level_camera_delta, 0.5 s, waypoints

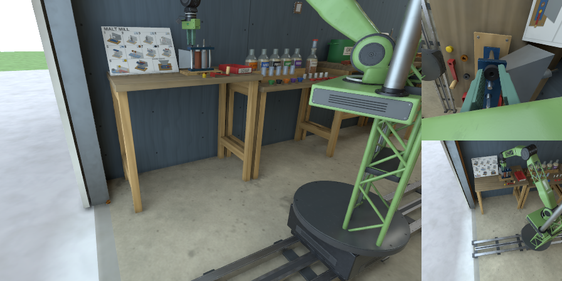R -116 51 1542, 0 100 0, -72 0 69, 27. Base. Camera 1018, 0 40 92, 100 -1 0

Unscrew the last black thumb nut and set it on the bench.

R500498500500420500473 B500500500
